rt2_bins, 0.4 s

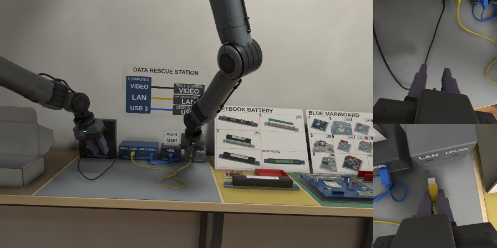R 428 -279 44, 44 1 -90, 0 -100 -1, 13. L 299 69 104, 35 -29 -89, -20 -95 23, 30. Base. Camera -668 -209 411, 98 -4 -19, -3 -100 5

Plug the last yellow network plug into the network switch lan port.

0 132 127 124 127 128 128 255 128 128 128 128 128 128 174 128 128 128
